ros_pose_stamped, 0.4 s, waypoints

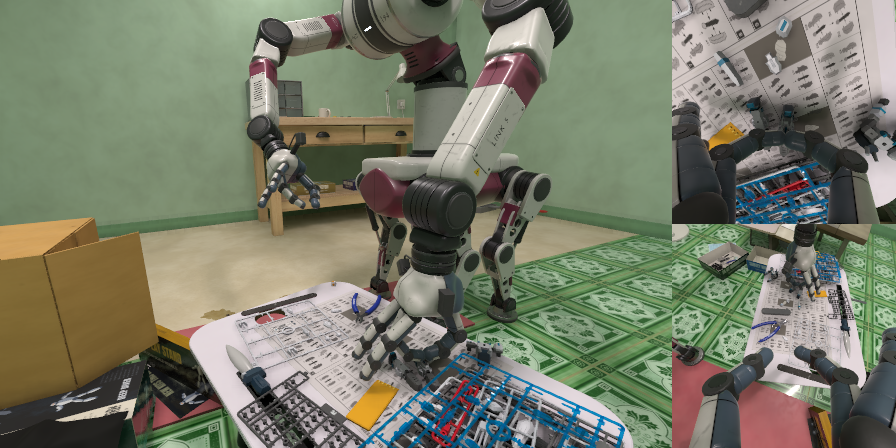R 558 192 483, -18 74 -65, 90 39 18, 23, tips 0 -22 145, 23 102 129, 0 20 147, -23 103 129. L 504 533 291, 5 -1 -100, -97 25 -5, 0, tips 0 9 129, 23 -94 136, 0 -5 130, -23 -93 136. Camera 788 868 608, -39 -89 -24, -91 41 -3
right_pose: {position: {x: 0.5580, y: 0.1916, z: 0.4831}, orientation: {x: -0.469, y: -0.779, z: -0.295, w: 0.295}}
right_gripper: {position: 0.0235}
right_thumb: {thumb_x: 0.0000, thumb_y: -0.0216, thumb_z: 0.1449}
right_index: {index_x: 0.0230, index_y: 0.1023, index_z: 0.1290}
right_middle: {middle_x: 0.0000, middle_y: 0.0196, middle_z: 0.1467}
right_ring: {ring_x: -0.0230, ring_y: 0.1028, ring_z: 0.1289}
left_pose: {position: {x: 0.5043, y: 0.5333, z: 0.2909}, orientation: {x: -0.613, y: 0.790, z: -0.021, w: 0.016}}
left_gripper: {position: 0.0000}
left_thumb: {thumb_x: 0.0000, thumb_y: 0.0088, thumb_z: 0.1287}
left_index: {index_x: 0.0230, index_y: -0.0939, index_z: 0.1362}
left_middle: {middle_x: 0.0000, middle_y: -0.0053, middle_z: 0.1303}
left_ring: {ring_x: -0.0230, ring_y: -0.0934, ring_z: 0.1361}

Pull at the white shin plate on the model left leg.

right_gripper: {position: 0.0237}
right_thumb: {thumb_x: 0.0000, thumb_y: -0.0215, thumb_z: 0.1449}
right_index: {index_x: 0.0230, index_y: 0.1030, index_z: 0.1286}
right_middle: {middle_x: 0.0000, middle_y: 0.0204, middle_z: 0.1470}
left_pose: {position: {x: 0.5029, y: 0.5340, z: 0.2844}, orientation: {x: -0.613, y: 0.790, z: -0.021, w: 0.016}}
left_thumb: {thumb_x: 0.0000, thumb_y: 0.0070, thumb_z: 0.1276}
left_index: {index_x: 0.0230, index_y: -0.0913, index_z: 0.1381}
left_middle: {middle_x: 0.0000, middle_y: -0.0022, middle_z: 0.1283}
left_ring: {ring_x: -0.0230, ring_y: -0.0909, ring_z: 0.1376}
